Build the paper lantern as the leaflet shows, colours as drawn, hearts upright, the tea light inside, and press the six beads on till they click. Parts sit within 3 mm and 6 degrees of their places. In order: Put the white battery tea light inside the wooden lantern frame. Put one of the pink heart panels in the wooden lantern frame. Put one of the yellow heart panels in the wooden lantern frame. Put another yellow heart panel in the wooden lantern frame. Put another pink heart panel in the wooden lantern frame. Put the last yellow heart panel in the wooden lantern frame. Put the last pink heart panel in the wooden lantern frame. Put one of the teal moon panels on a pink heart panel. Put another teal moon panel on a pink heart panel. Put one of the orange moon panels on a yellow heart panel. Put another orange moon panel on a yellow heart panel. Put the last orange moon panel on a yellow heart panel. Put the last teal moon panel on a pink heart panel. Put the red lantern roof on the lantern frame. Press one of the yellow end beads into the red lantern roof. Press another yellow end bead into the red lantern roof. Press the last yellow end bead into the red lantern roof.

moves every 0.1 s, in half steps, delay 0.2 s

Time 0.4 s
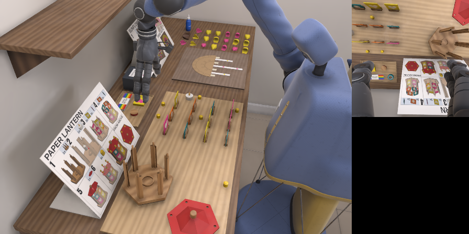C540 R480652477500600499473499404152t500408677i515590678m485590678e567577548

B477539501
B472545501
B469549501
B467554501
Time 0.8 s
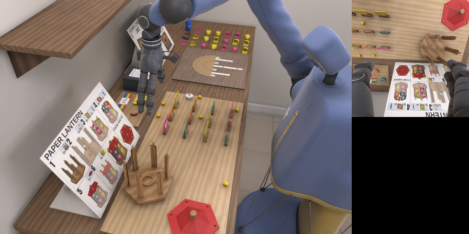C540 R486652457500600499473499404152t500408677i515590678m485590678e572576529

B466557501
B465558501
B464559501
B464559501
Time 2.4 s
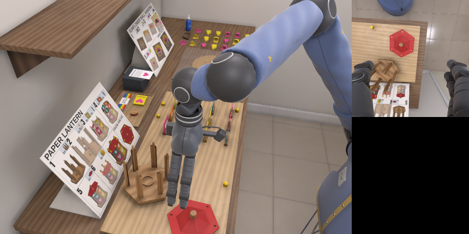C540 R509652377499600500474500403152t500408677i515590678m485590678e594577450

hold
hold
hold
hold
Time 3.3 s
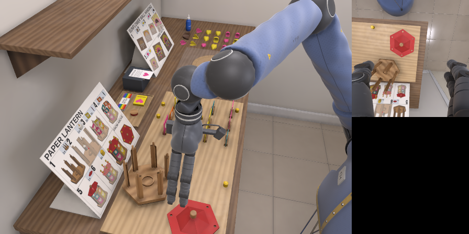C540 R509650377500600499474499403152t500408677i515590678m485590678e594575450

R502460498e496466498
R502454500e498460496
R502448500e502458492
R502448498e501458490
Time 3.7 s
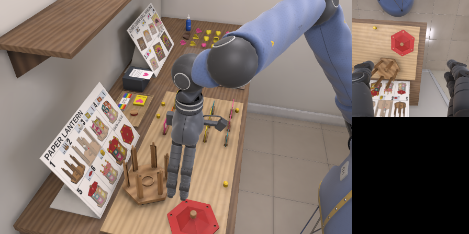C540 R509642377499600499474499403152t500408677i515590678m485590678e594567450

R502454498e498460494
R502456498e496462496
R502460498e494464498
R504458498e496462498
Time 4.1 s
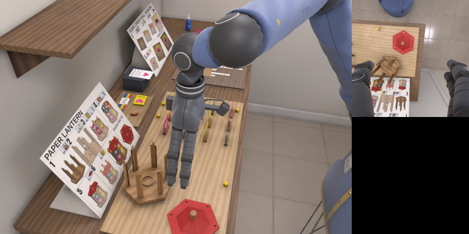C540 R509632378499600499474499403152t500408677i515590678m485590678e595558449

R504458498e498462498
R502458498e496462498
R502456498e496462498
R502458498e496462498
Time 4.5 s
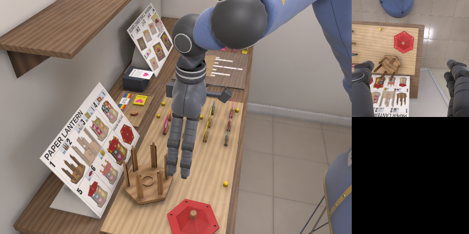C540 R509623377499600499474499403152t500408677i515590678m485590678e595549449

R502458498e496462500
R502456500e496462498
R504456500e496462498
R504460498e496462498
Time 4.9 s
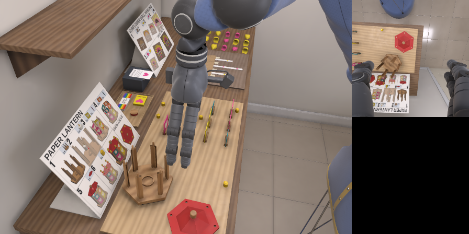C540 R509614377499600499474499403152t500408677i515590678m485590678e595540449

R502458498e496462496
R502456498e496462496
R502456498e496462496
R502458498e496462498
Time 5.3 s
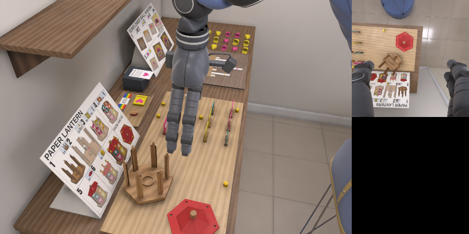C540 R509605377500600499474499403152t500408677i515590678m485590678e595531449

R502458498e496462498
R504458498e496462498
R504458498e496462498
R502456500e496462498
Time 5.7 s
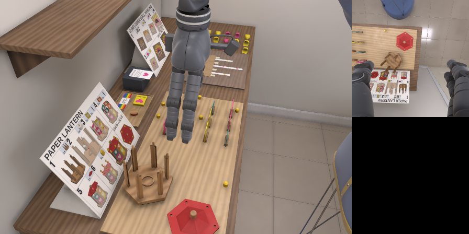C540 R509596377500600499474499403152t500408677i515590678m485590678e595522449

R502454500e496460496
R502456498e496462498
R504458498e496462498
R502458498e496462498
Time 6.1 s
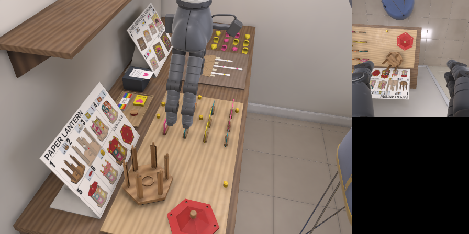C540 R509587378499600499474499403152t500408677i515590678m485590678e595513449

R502458498e496462498
R502462498e492464500
R504468498e490466507
R504478498e492476504
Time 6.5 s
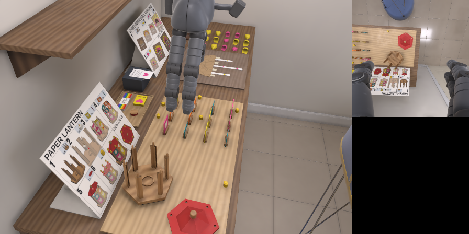C540 R509578377500600499474499403152t500408677i515590678m485590678e595504450

R502486500e494490500
hold
hold
hold
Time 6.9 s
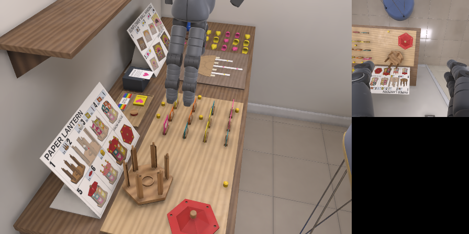C540 R509575378500600499474499403152t500408677i515590678m485590678e594500451

hold
R504492508t500506500i500494500m500494500e506496500
R505492522t500512500i500488500m500488500e515488511
R507514548t500511500i500489500m500489500e521484543
R508542572t500510499i500490499m500490499e524482573
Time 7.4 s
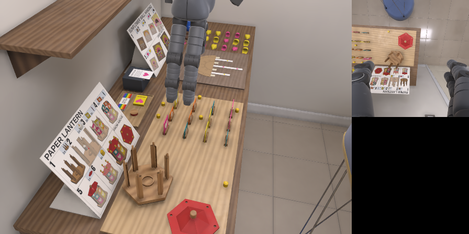C540 R509575379499600500474499403152t500412677i515587679m485587679e596499452

R510560594498500500500t500507499i500489499m500489499e518492599
R512568603t500506500i500489500m500489500e503508618
R512572605t500506500i500488500m500488500e493524623
R510570602498500500500t500507500i500487500m500487500e493530615
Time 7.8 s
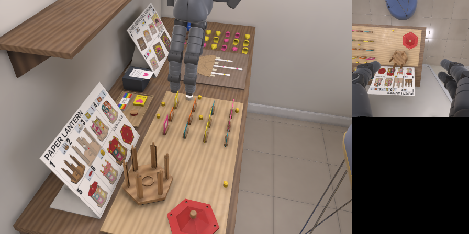C540 R510585396500600499474499403125t500425676i515571678m485571678e600497472

R510570600498498500500t500508500i500488500m500488500e496532608
R512570599t500508500i500488500m500488500e500532602
R512570599t500508500i500488500m500488500e494544603
R510570598500500500500t500509500i500488500m500488500e494548601
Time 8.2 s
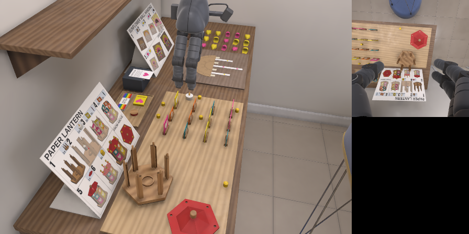C540 R511601419499600498475498403102t500433677i515557678m485557678e599503496

R508572602t500509500i500488500m500488500e502544594
R510572602500500500500t500510500i500488500m500488500e511540585
R510570600t500510500i500488500m500488500e515540581
R510570600500500502500t500511500i500495500m500495500e515540579
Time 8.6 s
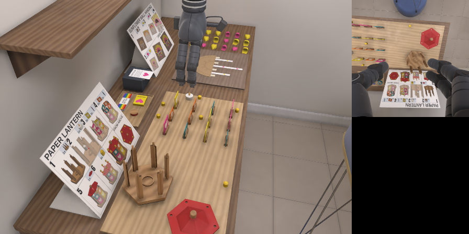C540 R513617442499600497475497403078t500443677i515543678m485543678e600512517

R510570600t500512500i500495500m500495500e517542577
R510570600500500500500t500512500e516544573
R510572602500500500500t500503500i500499500m500499500e516548571
R510572602t500506499i500493499m500493499e513570585
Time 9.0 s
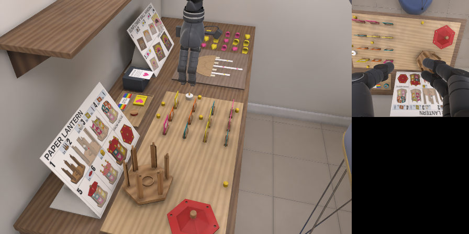C540 R514634464499600496475496403056t500456677i515535678m485535678e603521533

R510572602500500502500t500504500i500499500m500499500e513578585
R510572602t500508499i500495499m500495499e520566573
R510568600500498500500t500518496i500489497m500489497e518576573
R510570600t500501500i500502500m500502500e520582573
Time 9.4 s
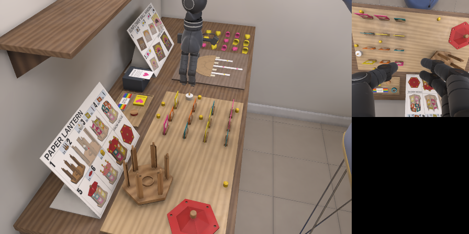C540 R516650487499600495475495403045t500463676i515531678m485531678e608535551

R508572602500500502500i500505501m500505501e526568563
R508572600e527560554
R510570600e525566553
R510570600500500500500e525564547
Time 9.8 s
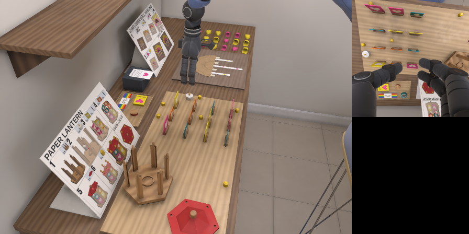C540 R517666510498600494476494403041t500467676i515531678m485531678e613550565

R508568600e527572548
R508566598500500502500e525578547
R510568600e524566539
R508570598
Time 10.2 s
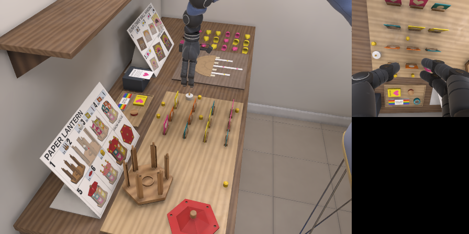C540 R519682533499600493476493403045t500466676i515533678m485533678e619565575

R507570592500500502500e518572531
R507572582e516576529
R506574566e509578523
R505572546e501568516
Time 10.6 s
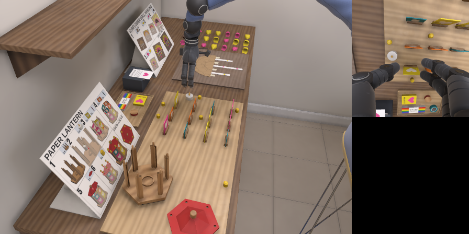C540 R520698554499600492476492403045t500466676i515533678m485533678e623579582

R503562524
R500546508
R502524498
hold
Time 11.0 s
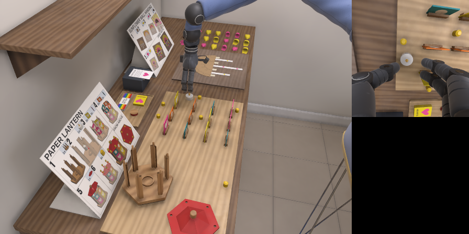C540 R521714564499600492476492403045t500466676i515533678m485533678e623589584

hold
hold
hold
hold
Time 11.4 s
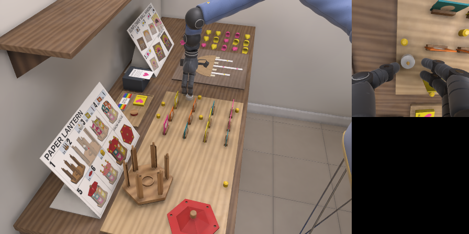C540 R521716563498600493476492403045t500466676i515533678m485533678e624590584

R500494496
R500492494
hold
R502496496
hold
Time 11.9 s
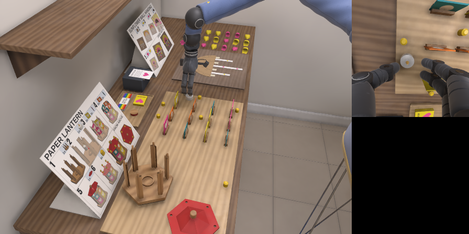C540 R520716563498600493476492403045t500466676i515533678m485533678e623590584

hold
R504514504500506500500
R509530510498510500500
R508540508
R504538502500502500500
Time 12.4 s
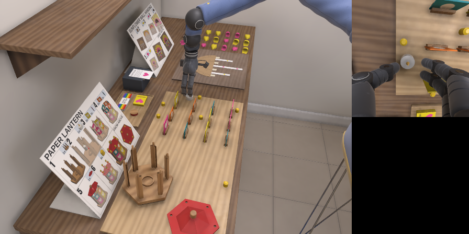C540 R521719564498600492472492404045t500466676i515533678m485533678e624592585

R500522498
R502504496e496516500
hold
hold
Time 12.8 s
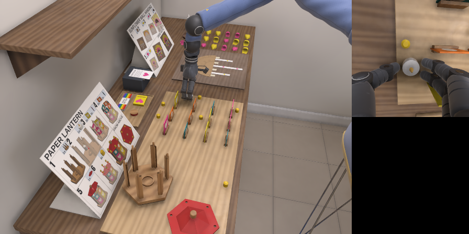C540 R521725565498600492472492404045t500466676i515533678m485533678e623595585

R500496498t500504500i500496500m500496500
Ri500495500m500495500
Rt500504500
Rt500504500i500495500m500495500
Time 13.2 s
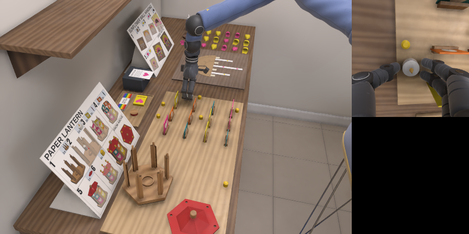C540 R522725565498600492472492404040t500468676i515530678m485530678e623596585

Rt500504500i500495500m500495500
Rt500504500
Rt500504500i500495500m500495500
Rt500501500i500499500m500499500
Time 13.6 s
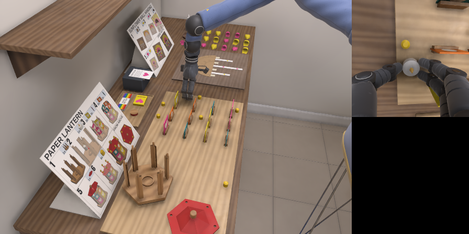C540 R521725565498600492472492404030t500472677i515525678m485525678e623596585

Rt500504499i500497499m500497499
Rt500509497i500494498m500494498
R502494498t500512496i500491497m500491497
R502476498
R500456496i500491497m500491497
R497444484
R492444468500498500500
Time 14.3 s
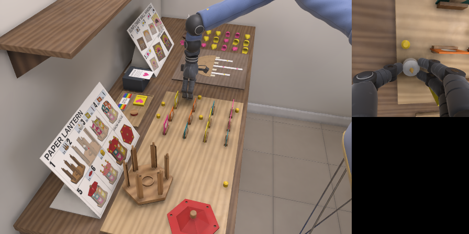C540 R521722565498600492472492404028t500474676i515524678m485524678e624594585

R480452435500492500500e471478484
R470460404500488498500e448478473
R463462386502488498500e436480466
R461462384500488500500e436482464
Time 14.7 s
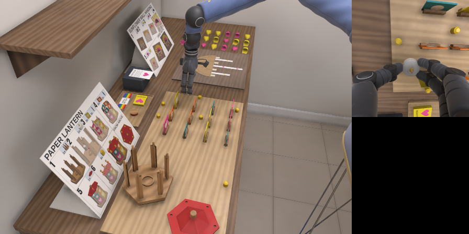C540 R518712555497600492476491403028t500474676i515524678m485524677e619589582

R463464386500488500500e438480462
R465462384500488500500e431484456
R463462382500486500500e431482452
R463464382498486500500e431482448
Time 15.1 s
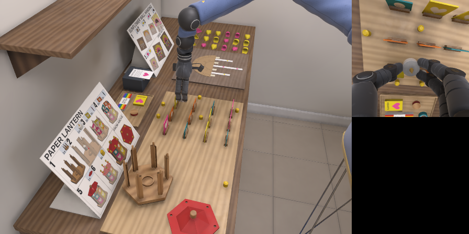C540 R510704530499600493484492402028t500474676i515524678m485524677e606584573

R463464382498488500500
R463464384500488500500
R463464382500486500500e430484436
R463464382498488500500e432482432
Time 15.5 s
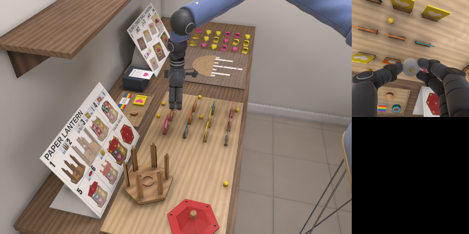C540 R502697505499600492494492401028t500474676i515524678m485524677e591579561

R463462382498488500500e434480428
R463462382500488500500
R463462384500486500500
R463464384498486500500
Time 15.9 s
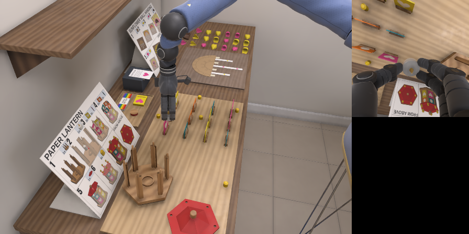C540 R493689479500600492503492400028t500474676i515524678m485524677e577574545

R461464384498488502500e445482415
R465466384500488500500e450456399
R465464382500488500500e451454391
R465468388500488502500e456476402
